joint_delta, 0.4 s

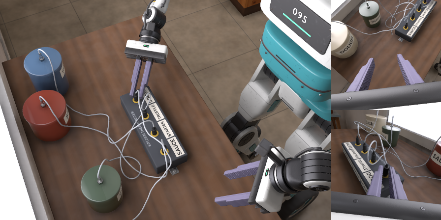R joints 30 76 -63 109 7 9 -125, 509 -229 65, 68 65 -34, 69 -72 0, 16. L joints 109 65 -104 105 -70 56 -19, 523 212 205, 33 -48 -81, -82 -57 0, 60. Torso joints 340. Camera 849 465 1110, -30 -47 -83, -83 55 -1

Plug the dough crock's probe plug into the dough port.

R505502496502498500504509 L499500500500500499500500
